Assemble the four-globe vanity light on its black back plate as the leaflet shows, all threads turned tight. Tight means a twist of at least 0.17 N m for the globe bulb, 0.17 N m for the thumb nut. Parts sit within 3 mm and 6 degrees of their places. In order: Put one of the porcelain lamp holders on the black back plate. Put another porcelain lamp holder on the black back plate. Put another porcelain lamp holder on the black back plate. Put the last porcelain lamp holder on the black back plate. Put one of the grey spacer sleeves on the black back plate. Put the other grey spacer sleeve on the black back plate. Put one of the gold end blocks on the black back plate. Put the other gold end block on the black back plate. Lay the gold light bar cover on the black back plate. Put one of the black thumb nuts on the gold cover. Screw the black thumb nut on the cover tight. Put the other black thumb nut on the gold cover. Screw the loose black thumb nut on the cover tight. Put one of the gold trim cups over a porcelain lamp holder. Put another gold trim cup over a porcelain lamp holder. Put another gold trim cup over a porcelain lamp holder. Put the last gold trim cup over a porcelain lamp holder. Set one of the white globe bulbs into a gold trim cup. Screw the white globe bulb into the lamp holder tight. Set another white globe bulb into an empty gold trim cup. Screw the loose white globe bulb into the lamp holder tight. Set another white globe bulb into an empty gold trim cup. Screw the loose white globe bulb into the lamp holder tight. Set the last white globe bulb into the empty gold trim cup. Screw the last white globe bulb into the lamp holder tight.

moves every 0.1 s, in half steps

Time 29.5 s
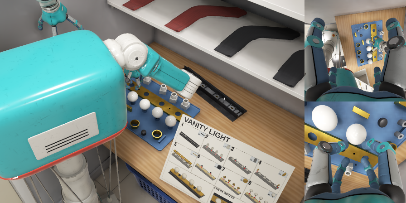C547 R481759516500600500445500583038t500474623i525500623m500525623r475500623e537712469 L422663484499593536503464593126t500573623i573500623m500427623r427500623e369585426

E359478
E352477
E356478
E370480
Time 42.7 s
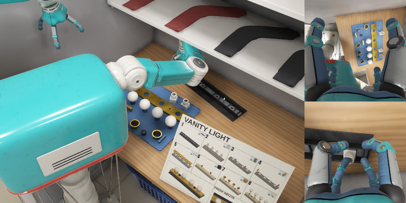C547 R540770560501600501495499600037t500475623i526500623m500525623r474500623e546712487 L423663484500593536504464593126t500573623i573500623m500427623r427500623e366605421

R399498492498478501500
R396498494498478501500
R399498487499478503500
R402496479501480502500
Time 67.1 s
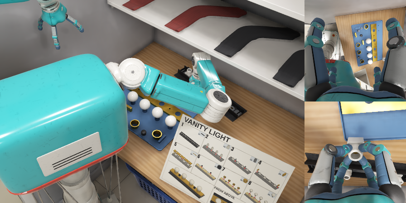C547 R557766507500600498495502600021t500484623i517500623m500518623r483500623e559705435 L423663484500593536504464593126t500573623i573500623m500427623r427500623e366605421

R596492500492508502500e503498517
R598496500494508501500
R601500501496508500500
R600506499497508499500
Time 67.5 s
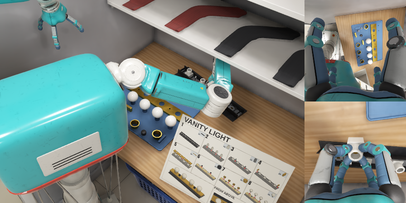C547 R579767508498600493501507600021t500484623i517500623m500518623r483500623e560704440 L423663484500593536504464593126t500573623i573500623m500427623r427500623e366604421

R598510496497506499500
R588512497495506498500
R576512501492506498500
R554510502
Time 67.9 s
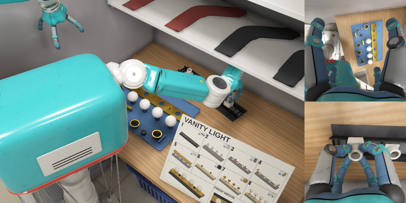C547 R597770508498599489506511599021t500484623i517500623m500518623r483500623e561703451 L423663484500593536504464593126t500573623i573500623m500427623r427500623e366604421

R533506502496502497500
R518500499
hold
hold
hold
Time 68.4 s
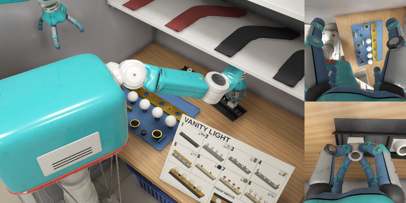C547 R600770508499599488506512599021t500484623i517500623m500518623r483500623e560703455 L423663484500593536504464593126t500573623i573500623m500427623r427500623e366604421

hold
R499498498
hold
R499498498
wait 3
R501502502499500498500
R502506503
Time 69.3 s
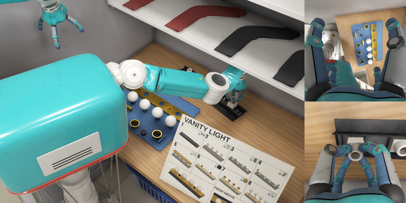C547 R600771508499599488506512599021t500484623i517500623m500518623r483500623e560704455 L423663484500593536504464593126t500573623i573500623m500427623r427500623e366604421

R501508502
R500508500
R500508500
R500508500
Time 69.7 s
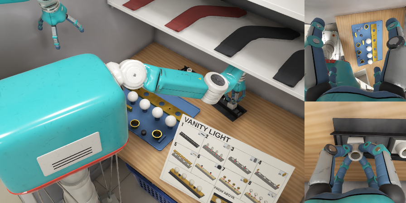C547 R600773509500599488506512599021t500484623i517500623m500518623r483500623e560705456 L423663484500593536504464593126t500573623i573500623m500427623r427500623e366604421

R499510498
R499508498
R498504501
R500500504
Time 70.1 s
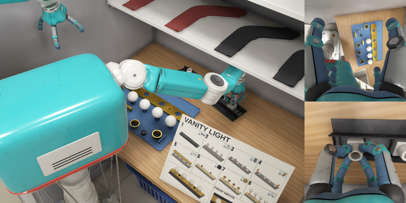C547 R600775509500599488506512599021t500484623i517500623m500518623r483500623e559706457 L423663484500593536504464593126t500573623i573500623m500427623r427500623e366604421

R500498504
hold
R500500496511500499500
R501502490520500498500
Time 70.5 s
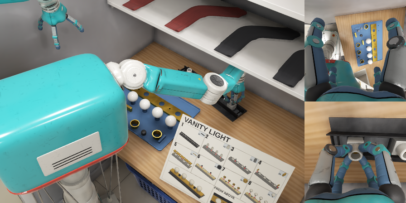C547 R600776509500600491506509599021t500484623i517500623m500518623r483500623e559706455 L423663484500593536504464593126t500573623i573500623m500427623r427500623e366604421

R500502488517500497500
R500502491511500499500
R500506496
R499508498502500499500
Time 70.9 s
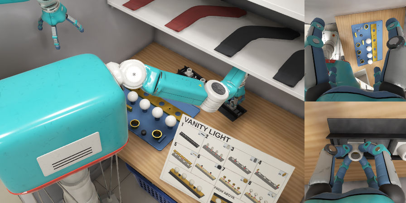C547 R600777508501600500507500600021t500484623i517500623m500518623r483500623e559708449 L423663484500593536504464593126t500573623i573500623m500427623r427500623e366604421

hold
hold
hold
hold
Rt500507497i491500496m500490496r510500496
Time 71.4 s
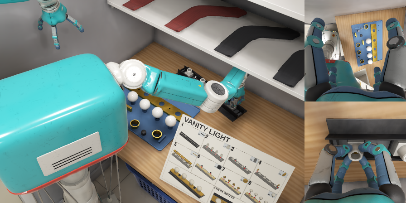C547 R600777508501600500507499600021t500484623i517500623m500518623r483500623e559708448 L423663484500593536504464593126t500573623i573500623m500427623r427500623e366604421

Rt500501500i499500500m500499500r501500500
Rt500499500i501500500m500501500r499500500
Rt500497500i502500500m500502500r498500500
Rt500496499i503500499m500503499r497500499
Rt500493499i506500499m500506499r493500499
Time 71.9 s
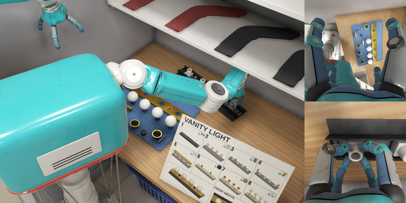C547 R600778508501600500507500600028t500480623i520500623m500521623r480500623e559708448 L423663484500593536504464593126t500573623i573500623m500427623r427500623e366604421

Rt500495500i506500500m500506499
Ri504500500m500503500r496500500
hold
hold
R500492500
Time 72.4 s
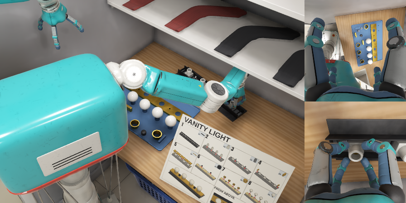C547 R600778508501600500507500600036t500476623i525500623m500525623r475500623e559708448 L423663484500593536504464593126t500573623i573500623m500427623r427500623e366604421

R501478502
R493466508500496500500
R478458519501490502500
R461464533502482503500
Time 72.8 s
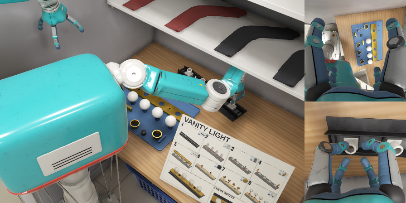C547 R597770510500600501501499600036t500476623i525500623m500525623r475500623e560705447 L423663484500593536504464593126t500573623i573500623m500427623r427500623e366604421

R442480548502474503500
R427494559501468502500
R418500562501466502500
R413500557502464503500
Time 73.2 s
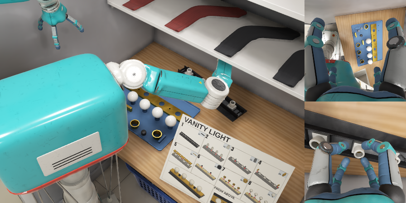C547 R580769522499600502477498597036t500476623i525500623m500525623r475500623e560706451 L423663484500593536504464593126t500573623i573500623m500427623r427500623e366604421

R410500552502462503500
R406500545502464503500
R402500538501464502500
R402500529501464502500
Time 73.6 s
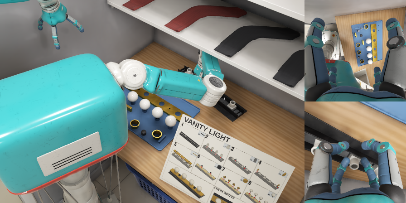C547 R559769531497600502451497587036t500476623i525500623m500525623r475500623e558708456 L423663484500593536504464593126t500573623i573500623m500427623r427500623e366604421

R399500524501464502500
R396500519502464499500
R396500514502464499500
R398500513500464500500
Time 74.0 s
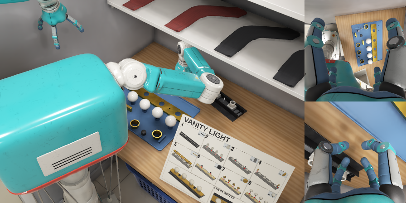C547 R536770535497600503429496570036t500476623i525500623m500525623r475500623e557710461 L423663484500593536504464593126t500573623i573500623m500427623r427500623e366604421

R396500514500464500500
R397498516500464500500
R397498516500464500500
R397500516500464500500
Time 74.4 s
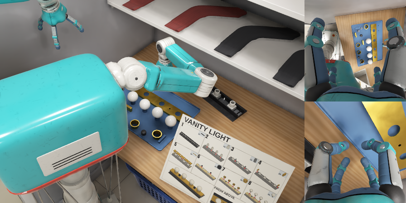C547 R514770538498600502413497548036t500476623i525500623m500525623r475500623e553712472 L423663484500593536504464593126t500573623i573500623m500427623r427500623e366604421

R397500516501464502500
R396498514501464502500
R396498510500464500500
R396500503500464500500
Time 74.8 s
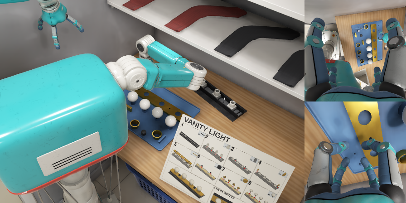C547 R491770540498600502403498523036t500476623i525500623m500525623r475500623e545716485 L423663484500593536504464593126t500573623i573500623m500427623r427500623e366604421

R395500496500462500500
R395498487500462500500
R395498480500464500500
R398498472500464500500
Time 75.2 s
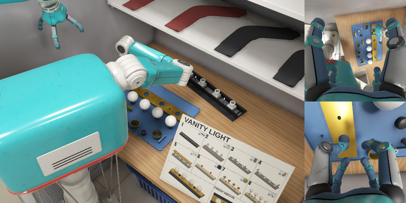C547 R469770537498600502400499495036t500476623i525500623m500525623r475500623e533721496 L422663484500593536504464593126t500573623i573500623m500427623r427500623e366604421

R401498466497464499500e434532534
R405498461497464499500e434532530
R411498460497466499500e436524529
R428498465498474501500e451502532
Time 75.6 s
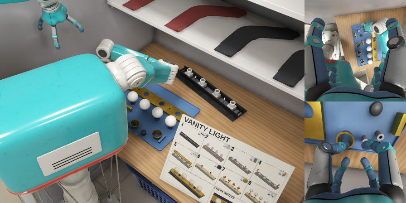C547 R449770528500600500405500469036t500476623i525500623m500525623r475500623e519727503 L422663484500593536504464593126t500573623i573500623m500427623r427500623e366605421

R451496477500482500500e469492526
R473496485500490500500e481494515
hold
R499498498
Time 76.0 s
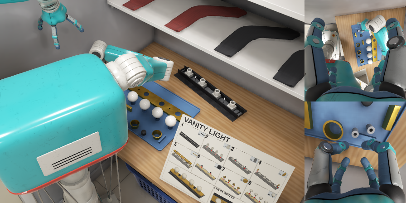C547 R444770526500600500407500463036t500476623i525500623m500525623r475500623e514726507 L422663484500593536504464593126t500573623i573500623m500427623r427500623e366604421

hold
hold
hold
R503498498500498500500t500503500i498500500m500497500r503500500
R509502495t500505500i496500500m500495500r505500500
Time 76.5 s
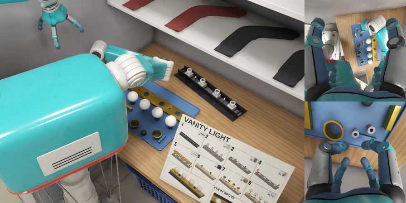C547 R444770526500600500407500463035t500476623i524500623m500525623r475500623e514726507 L422663484500593536504464593126t500573623i573500623m500427623r427500623e366604421

R514512492t500504500
R517522490t500501500i498500501m500499500r501500500
R519532489t500504499i495500499m500494498r506500498
R519538489t500501500i498500500m500499500r501500500
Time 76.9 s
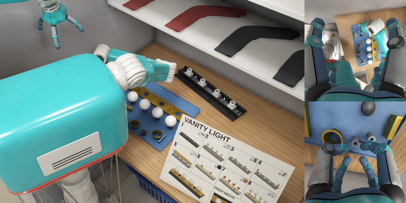C547 R448775524500600500407499462027t500480623i521500623m500520623r479500623e518727504 L422663484500593536504464593126t500573623i573500623m500427623r427500623e366604421

R514532492t500503499i496500499m500496499r505500499
R507522496502498499500t500499501i500500501m500501501r499500501
R503510498
R502500499500500500500
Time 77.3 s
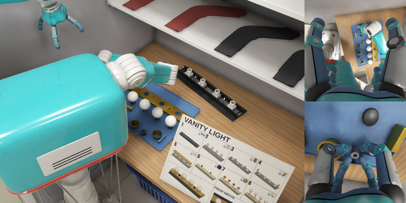C547 R449781523500600500408500461024t500481623i519500623m500519623r482500623e519728501 L422663484500593536504464593126t500573623i573500623m500427623r427500623e366604421

Rt500499500i501500500
R500498500
Rt500505500i495500500m500496500r504500500
Rm500495500r505500500
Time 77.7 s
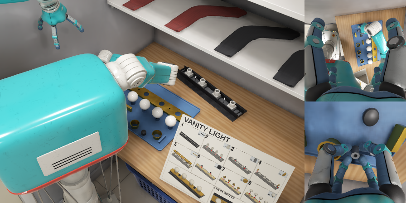C547 R450781523500600500408500462022t500482624i518500623m500518623r482500623e519728501 L422663484500593536504464593126t500573623i573500623m500427623r427500623e366604421

Rt500506500i495500500m500495500r505500500
Rt500506500i494500500m500495500r506500500
Rt500506500i494500500m500495500r506500500
Rt500506500i494500500m500495500r506500500
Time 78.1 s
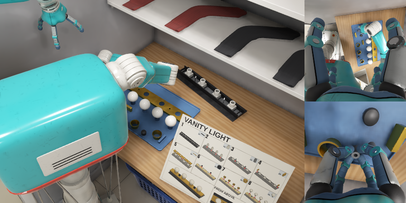C547 R449781523500600500408500462012t500488624i513500624m500514624r487500624e519728501 L422663484500593536504464593126t500573623i573500623m500427623r427500623e366604421

Rt500502499i497500499m500497499r503500499
Rt500506496i491500495m500491495r509500495
Rt500510493i485500491m500485491r515500491
Rt500513492i482500489m500482489r518500489
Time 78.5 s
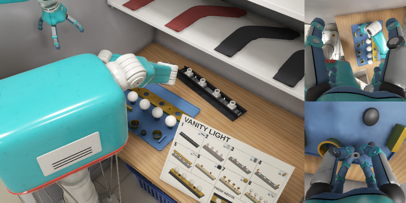C547 R449781523500600500408500462010t500489623i511500624m500513623r488500624e519728502 L422663484500593536504464593126t500573623i573500623m500427623r427500623e366604421

R500496500t500512493i483500490m500483490
R500484500
R501472502500502500500
R509464511502508499500
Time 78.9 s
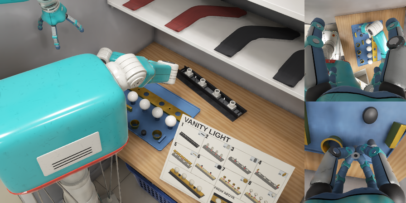C547 R450777524500600500407500463010t500490623i511500623m500512623r488500623e520727502 L422663484500593536504464593126t500573623i573500623m500427623r427500623e366604421

R520462523503514498500
R530470538504522500500
R542480550506530499500
R549484555509536500500
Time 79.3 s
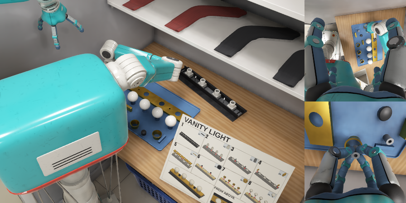C547 R457772533501600504402502481010t500490623i511500623m500512623r488500623e523723503 L422663484500593536504464593126t500573623i573500623m500427623r427500623e366604421

R552484556509536500500
R554484557507536501500
R556484551507536501500
R560484547507538501500
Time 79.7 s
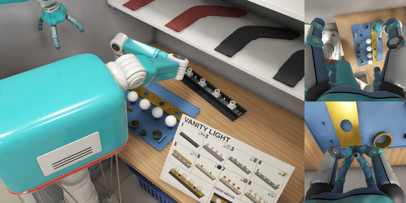C547 R469768545502600509400501509010t500490623i511500623m500512623r488500623e529719502 L422663484500593536504464593126t500573623i573500623m500427623r427500623e366604421

R564486542506538503500e527490483
R570486535505536504500
R573486528502536503500
R574486523502536503500
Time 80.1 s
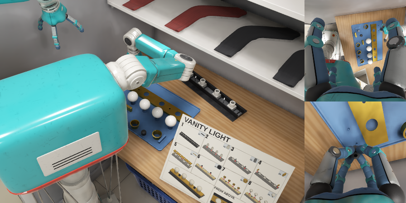C547 R484766553502599511407498537010t500490623i511500623m500512623r488500623e535716498 L423663484500593536504464593126t500573623i573500623m500427623r427500623e366605421

R577488515502536503500
R577490507501536502500
R577492503501536502500
R576494501502536503500
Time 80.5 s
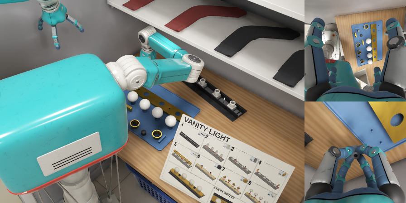C547 R500764555502599511420495560010t500490623i511500623m500512623r488500623e543712492 L423663484500593536504464593126t500573623i573500623m500427623r427500623e366605421

R577496499502536503500
R579496498501536502500
R578496496501536502500
R577498494501536502500
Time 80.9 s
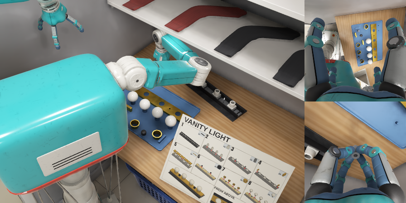C547 R517764555503599511440493580010t500490623i511500623m500512623r488500623e549709485 L423663484500593536504464593126t500573623i573500623m500427623r427500623e366605421

R578502493501536502500
R578502496499536503500
R577504499499536503500
R577504499497536504500
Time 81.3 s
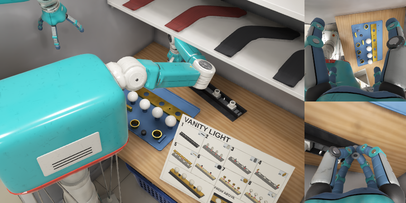C547 R534766555503600509465492593010t500490623i511500623m500512623r488500623e552708479 L423663484500593536504464593126t500573623i573500623m500427623r427500623e366605421

R579506498496536505500
R578506500496536505500
R576506501496536505500
R573506503494534506500
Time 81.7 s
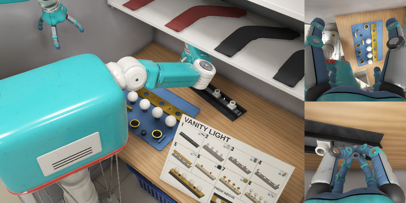C547 R551767555500600505492495600010t500490623i511500623m500512623r488500623e552708479 L423663484500593536504464593126t500573623i573500623m500427623r427500623e366605421

R564506504493530504500
R545506503495522503500
R528506501497514502500
R513502499
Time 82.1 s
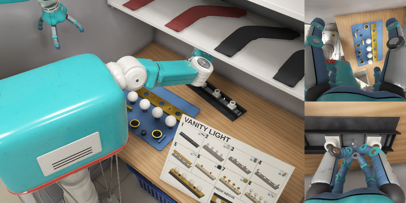C547 R560769556498600501506499600010t500490623i511500623m500512623r488500623e550708483 L423663484500593536504464593126t500573623i573500623m500427623r427500623e366605421

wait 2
R500498500
hold
R500502496
R501504493502502499500t500511495i483500490
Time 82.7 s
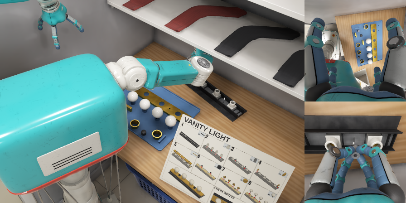C547 R560769556498600501506499600010t500490623i511500623m500512623r488500623e550708483 L423663484500593536504464593126t500573623i573500623m500427623r427500623e366605421

R501506493
R500506496
R499508498
R500508500
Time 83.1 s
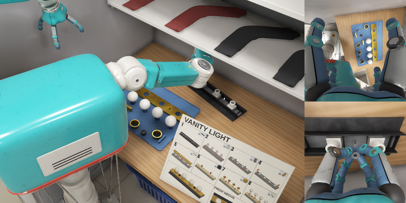C547 R560771555499600502507498600010t500489624i511500623m500512623r488500623e550709482 L423663484500593536504464593126t500573623i573500623m500427623r427500623e366605421

R500508500
R502508499
R501508497
R499508498
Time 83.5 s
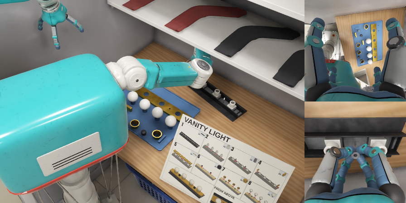C547 R560774555499600502507498600010t500489624i511500623m500512623r488500623e549710482 L423663484500593536504464593126t500573623i573500623m500427623r427500623e366605421

R500510500
R500508500
R500508500
R500508500
